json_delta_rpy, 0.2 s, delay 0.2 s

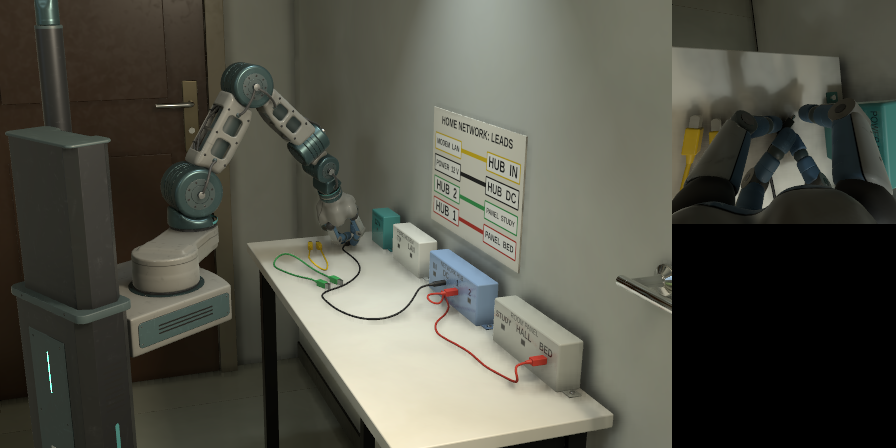R 661 13 21, 50 10 -86, 19 -98 0, 14, tips 0 -17 158, 39 0 157, 0 17 158, 7 0 143. Base. Camera -942 -1349 666, 72 63 -28, 66 -75 0

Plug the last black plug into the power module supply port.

{"arm": {"position": {"x": -6.1, "y": -3.3, "z": 5.9}, "rotation": {"roll": -1.1, "pitch": 7.5, "yaw": -0.6}, "grip": 0.11, "thumb": {"thumb_x": 0.0, "thumb_y": 1.9, "thumb_z": 1.4}}}
